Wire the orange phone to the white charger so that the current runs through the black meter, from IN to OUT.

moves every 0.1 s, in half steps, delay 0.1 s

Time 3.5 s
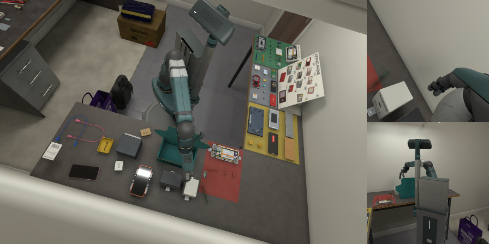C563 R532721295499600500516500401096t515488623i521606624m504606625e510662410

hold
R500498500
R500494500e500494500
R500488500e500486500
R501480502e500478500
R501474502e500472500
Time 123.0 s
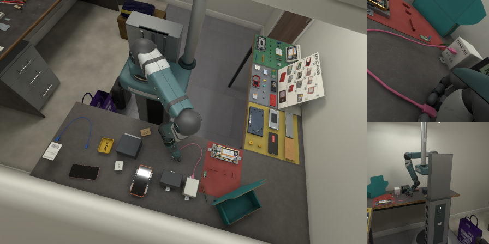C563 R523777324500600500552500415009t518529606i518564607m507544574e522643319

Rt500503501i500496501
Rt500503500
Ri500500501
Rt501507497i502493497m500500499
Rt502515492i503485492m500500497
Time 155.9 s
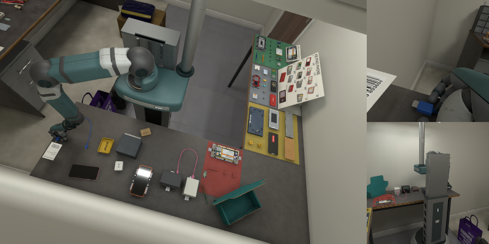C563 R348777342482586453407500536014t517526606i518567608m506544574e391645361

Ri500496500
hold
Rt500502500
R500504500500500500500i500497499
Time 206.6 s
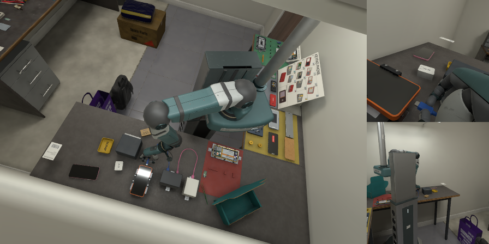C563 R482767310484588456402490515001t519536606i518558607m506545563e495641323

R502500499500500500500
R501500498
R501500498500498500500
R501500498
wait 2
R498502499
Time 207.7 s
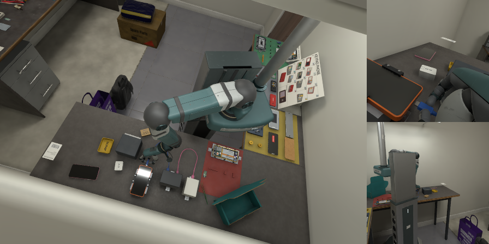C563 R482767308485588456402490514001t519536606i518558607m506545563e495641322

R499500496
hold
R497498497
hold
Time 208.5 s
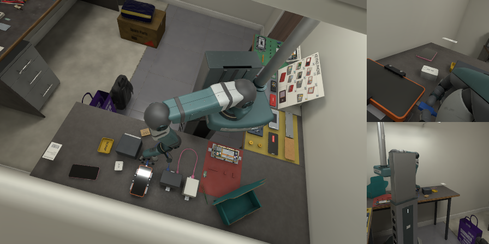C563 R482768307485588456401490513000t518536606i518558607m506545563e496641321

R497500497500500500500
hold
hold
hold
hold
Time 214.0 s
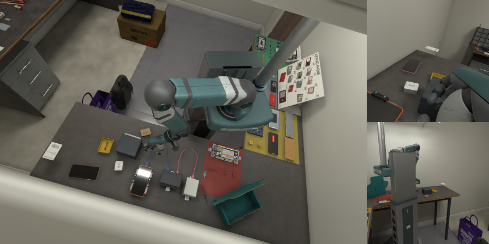C563 R489741317483587454403493524011t517529606i518565608m506544574e497616328

B486500500
B476500500
B467500500
B458500500
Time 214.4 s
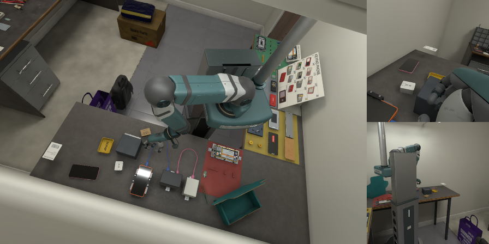C563 R488741324482587454403493524011t517529606i518565608m506544574e495616337

B451500501
B445500501
B439500501
R500500500 B434500501
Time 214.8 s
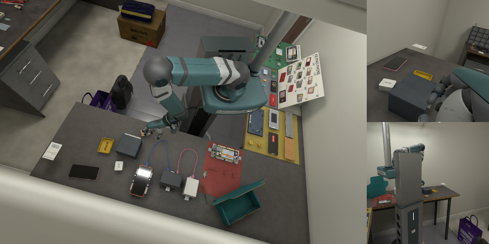C563 R485741345483587454403493524011t517529606i518565608m506544574e492616360

B432500501
B431500501
B432500501
B434500501
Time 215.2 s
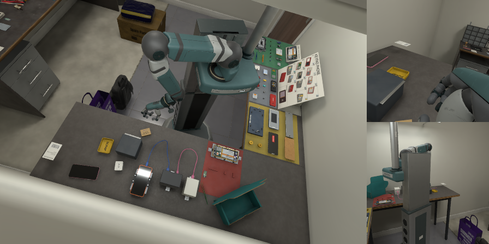C563 R481741374483587454403493524011t517529606i518565608m506544574e488616389

B437500501
B441500500
B447500500
B455500500
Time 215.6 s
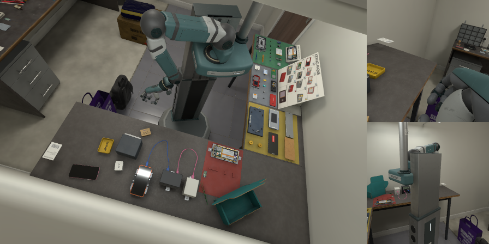C563 R477741398483587454403493524011t517529606i518565608m506544574e485616409

B463500501
B471500501
B481500500
B491500500
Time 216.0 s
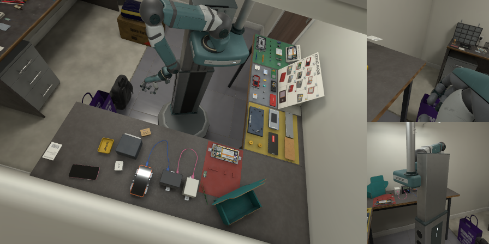C563 R475741415483587454403493524011t517529606i518565608m506544574e483616426

hold
hold
hold
hold
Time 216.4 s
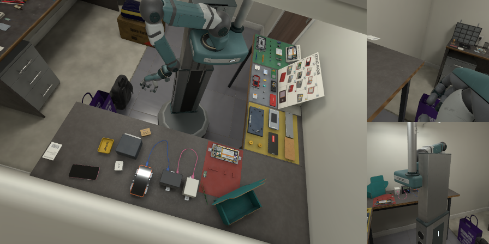C563 R475741416483587454403493523011t517529606i518565608m506544574e483616428

Ri500501501
Rt500496506i499506508m500500506
Rt500484515i499519516m499505525
Rt501472518i501533516m498529545
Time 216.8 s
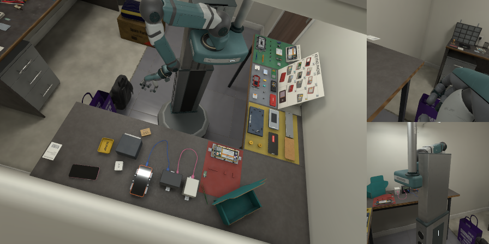C563 R475741417483587454403493524014t517527609i517569613m506543577e483616428

Rt499466511i503532508m497552543
Rt498473503i505520500m498555527
Rt497485499i503508498m501533508
Ri502503499m501519500
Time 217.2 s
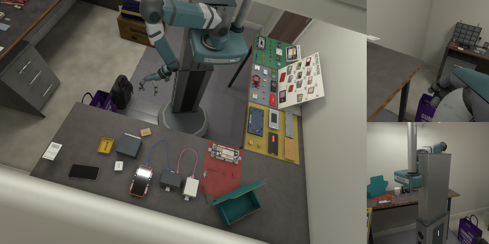C563 R475741417483587454403493524086t517494624i519603625m503587625e483616428

hold
Rt500499500
Rm500502500
hold
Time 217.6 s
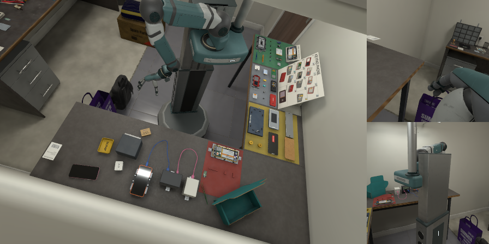C563 R475741417483587454403493524096t515488623i521606624m504606625e483616428

hold
R506498492500496500500t500508501i500488501m500491500
R514496484502492501500t500511501i500484501m500488500
R525490470504484501500t500515501i500486501m500488500
R534486457507478502500t500513500i500488500m500488500
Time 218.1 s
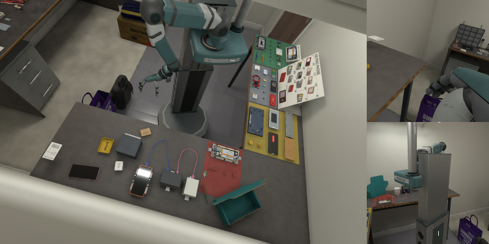C563 R477740414484588454402493519083t515496624i521593625m504597625e483615426

R546484441509470502500t500512500i500488500m500488500
R557482428509462504500t500513500i500489500m500488500
R565478419510458506500t500513500i500488500m500488500
R568476418510456506500t500511500i500495500m500488500
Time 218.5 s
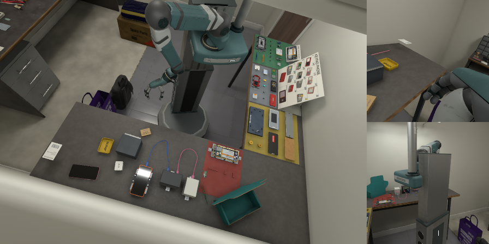C563 R489736399494591458401489490051t515514624i521578626m504582625e493610410

R570474418510456506500t500509500i500495500m500490500
R570474416508456506500t500502500i500496500m500495500
R572474417508454506500t500502500m500497500
R575474419508456506500t500503499i500496499
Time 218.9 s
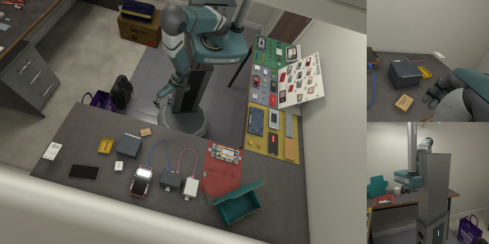C563 R502731384502593463409487461037t515521624i521572626m504573625e504604400

R575472419506456507500t501516497i500490498m500494499
R575472421507456509500t500504499i500497499m500498499
R578470422505458509500t500498501i500503501m500501500
R578470424505460509500
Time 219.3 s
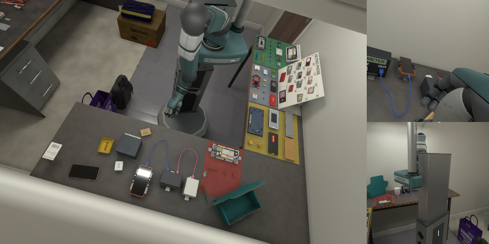C563 R518725368507595471427485433023t516529623i521566624m504569624e522595391

R581468425505460509500i500504501m500502501
R581468425505460509500
R579466428503462510500
R579466428503464510500
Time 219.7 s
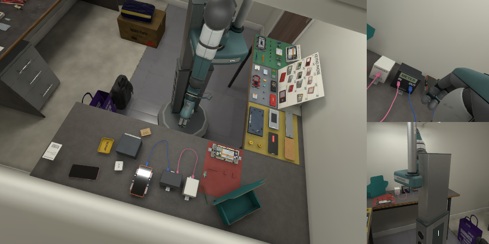C563 R534719352508597476452483414033t515523625i521571626m504572625e539586389

R582464429503464510500
R582464431503466510500
R582464431501468510500
R580464432501468510500
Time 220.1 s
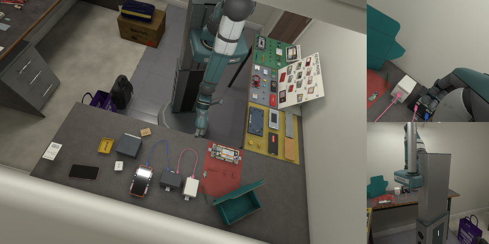C563 R553710336505598480480482404033t515523625i521571626m504571625e555578393

R580464432501470510500
R580462432499470511500
R583462433499470511500
R581464433499472511500
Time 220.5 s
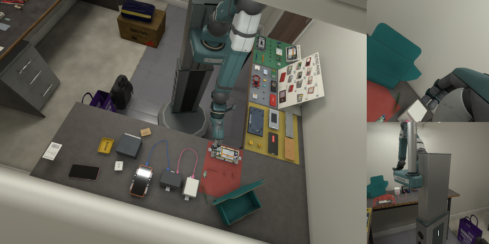C563 R570702321500598482504482402033t515523625i521571626m504571625e563575395

R579462434499474511500
R579462432499474511500
R577464433497476511500
R575468433496478509500
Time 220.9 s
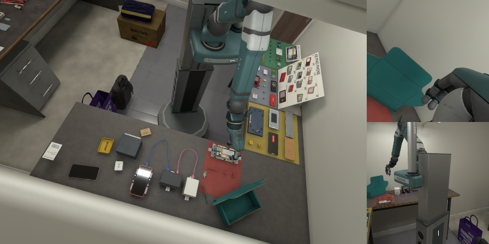C563 R586694306495598480524482405033t515523625i521571626m504571625e570576395

R568478431498482507500
R558486427498486507500
R548500426499490504500
R539508425499494502500
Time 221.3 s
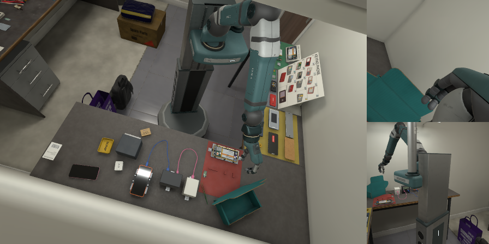C563 R597691293493598479535483408033t515523625i521571626m504571625e574581391

R531516425
R524520429498498501500
R518520439
R513516451
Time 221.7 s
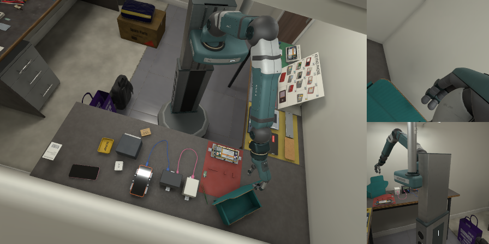C563 R604694277492597479538483409033t515523625i521571626m504571625e577593382

R509510466
R505506480
R502504491
hold
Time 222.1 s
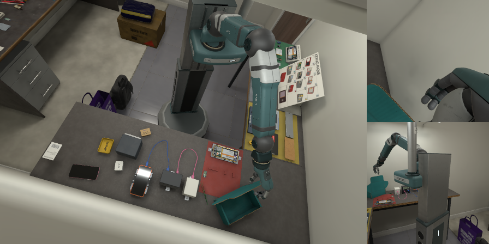C563 R606696270492597479538483409033t515523625i521571626m504571625e579601378

hold
hold
R499508498t500501500i500498500m500498500
R501520498
R501536498
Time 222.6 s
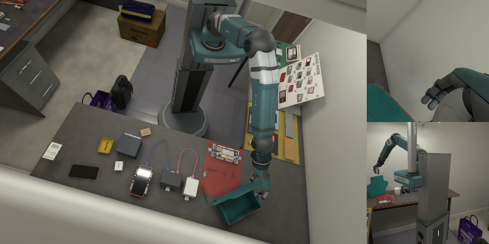C563 R606699270492597478538483409032t515523625i521570626m504570625e579602377

R501548496t500502500
R501550496t500507499i500496499m500498499
R501546498t500501500i500499500m500499500
R500532500t500501500i500499500m500499500
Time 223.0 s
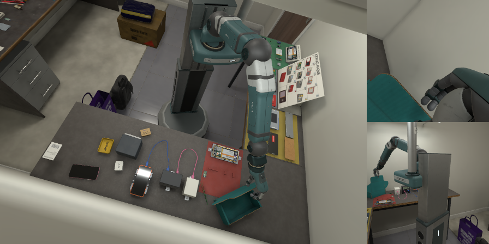C563 R606708269492597478538483409026t515527624i521568625m504569625e579608375

R501520502t500498500
hold
R500502500
Rt500505500i500495500m500495500
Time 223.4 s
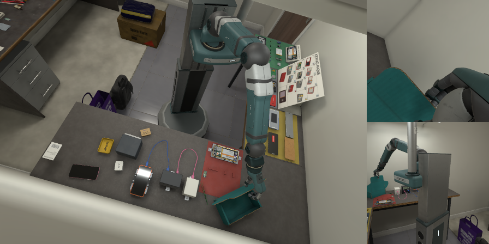C563 R606711269492597478538483409027t515526624i521568625m504568625e580611374

Rt500505500
Ri500495500m500495500
Rt500504500i500495500m500495500
Rt500503500i500495500m500495500
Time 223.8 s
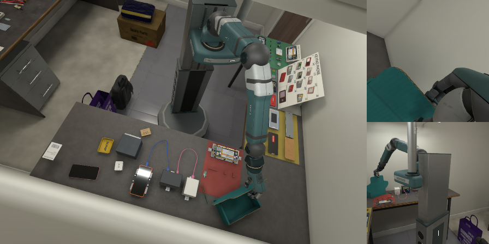C563 R606711269492597478538483409018t515530624i521563625m504563625e580611374

Rt500504500i500495500m500495500
Rt500504500i500494500m500495500
Rt500504500i500494500m500495500
Rt499504500i500494500m500495500
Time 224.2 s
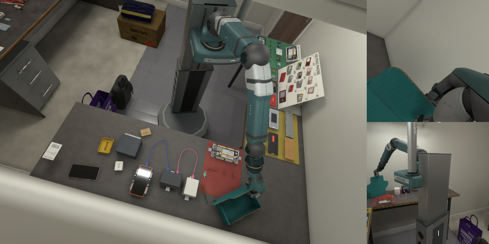C563 R606711269492597478538483409007t516535624i521557626m504557625e580611374

Rt499504500i500495500m500495500
Rt500504500m500495500
Rt500503499i500496498m500499499
Rt501510496i499492496m500497497
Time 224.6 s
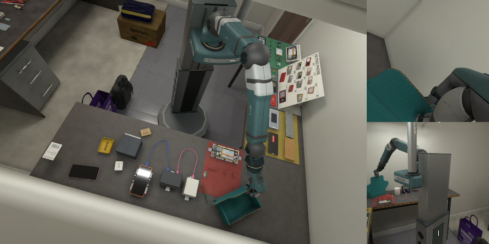C563 R606711269492597478538483409000t515537625i521552626m504553626e580611374

R500494500t502518493i499488495m500495497
R500484500t502519492i499488495m500494497
R499470502i499487495
R499458504t502518493
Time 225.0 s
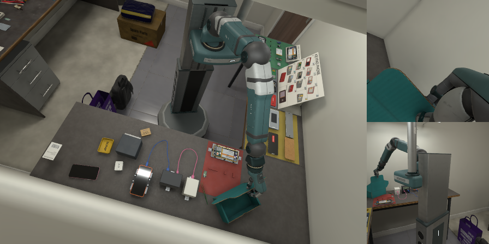C563 R606709269492597478538483409000t515539624i522551626m504553625e579610374

R498446507i497487494m501493497
R498438509
R496436509
R496438509
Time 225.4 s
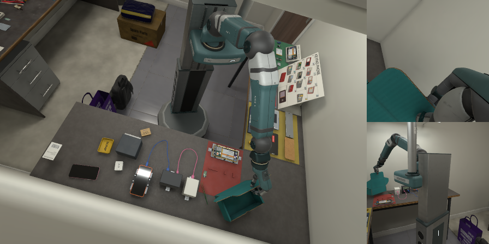C563 R606697271493597478538482409000t515539624i520551625m504552625e579602377

R498452507
R499470504
R501486502
hold
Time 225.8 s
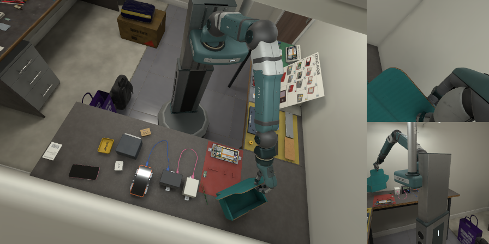C563 R605689272492597478538483409000t514539624i519551625m504552625e578595381

hold
R496498507
R492498517
R489498528
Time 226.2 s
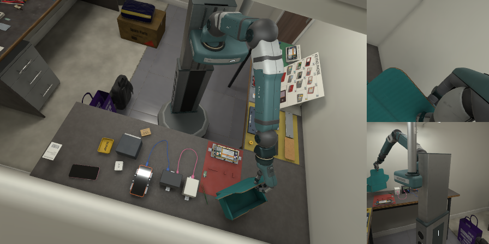C563 R605688273492597478538483409000t514539624i519551625m504552625e578594381

R484498540
R478498556498502499500
R473498568
R468496580500502500500
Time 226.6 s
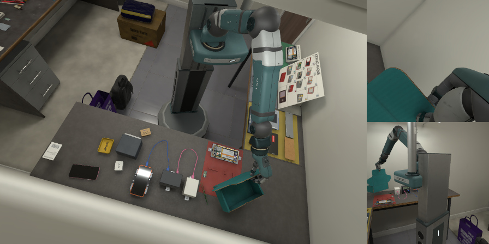C563 R600688285493597477537481409000t514539624i519551625m504552625e575585388

R466496586500502500500
R465498589500502500500
R465498591500502500500
R463498591498502501500
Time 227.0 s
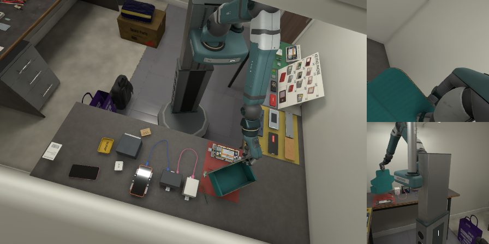C563 R594688302492597476535480409000t514539624i519551625m504552625e573577395

R460498588498504501500
R456498581500506500500
R448500573500508500500
R439502565500510500500
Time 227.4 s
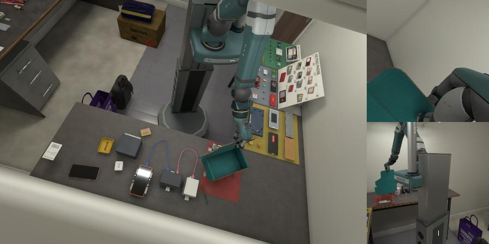C563 R584687322491596475531478407000t514539624i519551625m504552625e568567406

R431504557500512500500
R422504549498516501500
R414504541498518501500
R408504536499520502500
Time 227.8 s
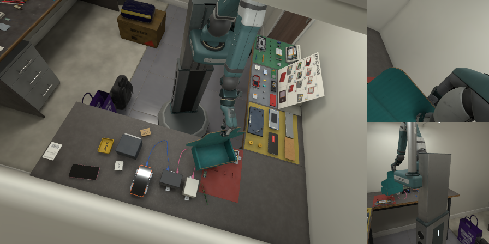C563 R570688332489596474522477405000t514539624i519551625m504552625e564564410

R406506535499522502500
R405506533499522502500
R407506532499524502500
R415510530498522501500
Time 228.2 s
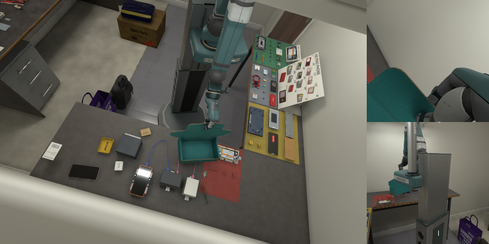C563 R548689340483596476505476403000t514539624i519551625m504552625e556563413

R422516526499520502500
R435522520501516502500
R450528514501512502500
R465534508498510501500
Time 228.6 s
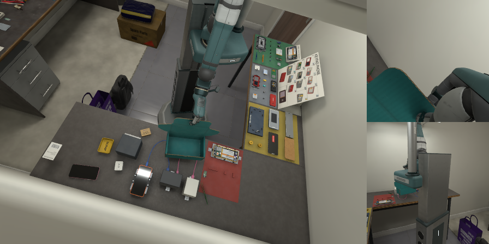C563 R535694345480595477493476403000t514539624i519551625m504552625e550566410

R476540505
R488542501
R493540498501500502500
R497536497
